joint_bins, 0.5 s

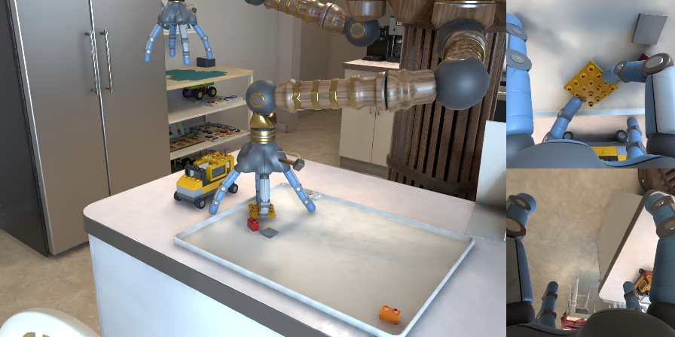R joints 50 107 -84 82 106 -98 -56, 752 -350 1233, 0 0 -100, 0 100 0, 195, tips 0 -110 179, 109 0 179, 0 109 179, -109 0 179. L joints 53 85 -98 96 84 -82 -63, 709 312 933, 0 0 -100, 31 95 0, 52, tips 0 36 167, 126 0 173, 0 -36 167, -121 0 175. Torso joints 341. Base. Camera 1128 1309 1439, -35 -87 -35, -93 37 1

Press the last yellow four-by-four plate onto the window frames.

128 128 128 128 128 128 128 255 128 128 128 128 128 128 128 128 128 128 128 128 129 131 133 130 132 124 129 49 128 128 128 128 128 128 128 128 128 130 128 129 128 128 128 128
